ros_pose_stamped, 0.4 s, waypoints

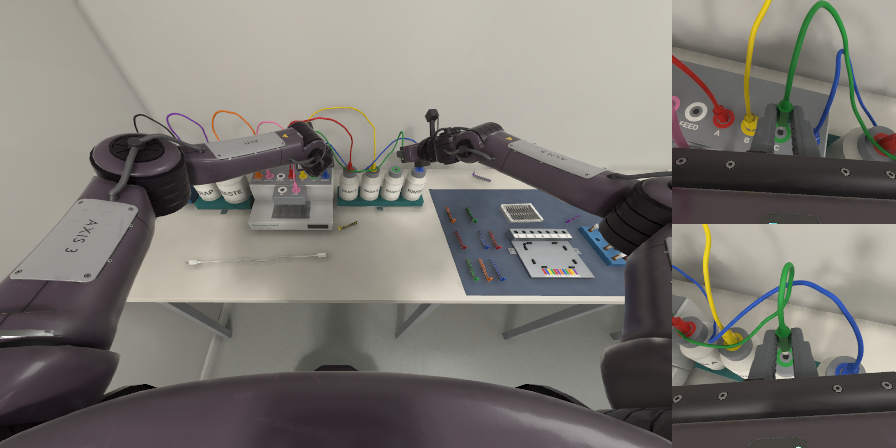R 775 -224 227, 75 28 -60, 34 -94 0, 14. L 767 77 199, 78 14 -61, 17 -99 0, 14. Base. Head 0 52. Camera 133 -2 672, 61 0 -79, 0 -100 0
right_pose: {position: {x: 0.7753, y: -0.2243, z: 0.2267}, orientation: {x: -0.881, y: -0.156, z: -0.440, w: 0.079}}
right_gripper: {position: 0.0142}
left_pose: {position: {x: 0.7674, y: 0.0767, z: 0.1986}, orientation: {x: -0.893, y: -0.077, z: -0.442, w: 0.039}}
left_gripper: {position: 0.0143}
base: {forward: 0.0000, left: 0.0000, turn_left: 0.000}
head: {pan: 0.000, tilt: 0.907}

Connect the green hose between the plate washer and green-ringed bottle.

right_pose: {position: {x: 0.7760, y: -0.2229, z: 0.2185}, orientation: {x: -0.871, y: -0.154, z: -0.459, w: 0.082}}
right_gripper: {position: 0.0073}
left_pose: {position: {x: 0.7686, y: 0.0768, z: 0.1917}, orientation: {x: -0.881, y: -0.075, z: -0.466, w: 0.042}}
left_gripper: {position: 0.0081}
base: {forward: 0.0001, left: 0.0000, turn_left: 0.000}
